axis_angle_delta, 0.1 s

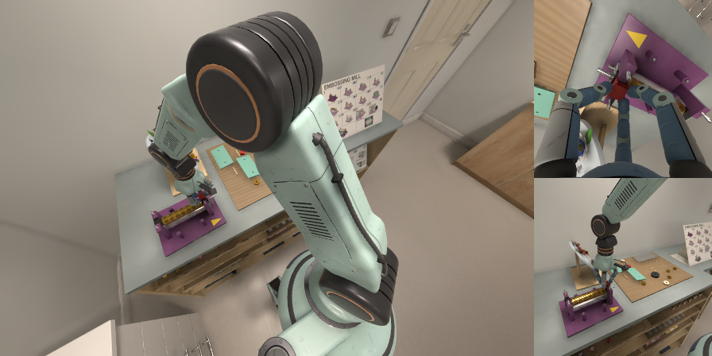R 429 248 118, 5 3 -100, -8 100 3, 20, tips 0 -26 147, 12 8 147, -12 8 148. Base. Camera 33 176 691, 50 -27 -82, -47 -88 0

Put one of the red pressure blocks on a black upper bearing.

position: 0.0 0.0 -0.4; gripper: 0.6; thumb: 0.0 1.0 -0.4; index: -0.3 -0.7 -0.3; middle: 0.1 -0.6 -0.2
